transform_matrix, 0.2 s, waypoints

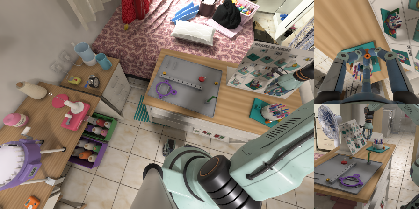R 506 -354 134, 2 1 -100, 45 -89 0, 11, tips 0 -12 146, 13 7 146, -13 7 146. Base. Camera 26 225 704, 35 10 -93, 26 -96 0
matrix: 0.893 0.450 0.020 0.506 0.450 -0.893 0.006 -0.354 0.020 0.003 -1.000 0.134; gripper: 0.011; thumb: 0.000 -0.012 0.146; index: 0.013 0.007 0.146; middle: -0.013 0.007 0.146
base: 0.000 0.000 0.000

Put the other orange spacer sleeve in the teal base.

matrix: 0.941 0.337 0.020 0.482 0.337 -0.941 0.004 -0.454 0.020 0.003 -1.000 0.134; gripper: 0.000; thumb: 0.000 -0.007 0.144; index: 0.005 0.004 0.142; middle: -0.005 0.004 0.142
